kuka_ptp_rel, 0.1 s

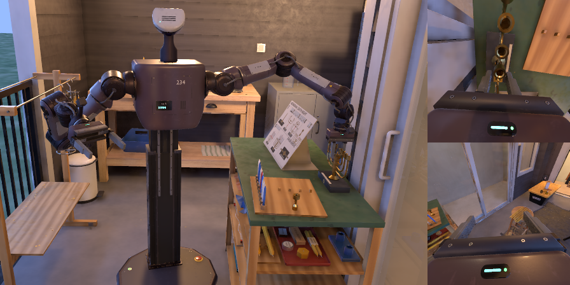R joints -8 44 36 130 -66 -3 -114, 493 -265 324, 77 54 -34, 58 -81 3, 110. L joints 7 109 -46 68 -59 32 -126, 253 732 143, 0 0 -100, -24 -97 0, 32. Torso joints 763. Base. Camera 1600 -259 725, -90 27 -33, 28 96 4

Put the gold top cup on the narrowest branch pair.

L: PTP_REL {A1 0.06, A2 0.57, A3 0.13, A4 0.20, A5 -0.34, A6 0.36, A7 -0.06}
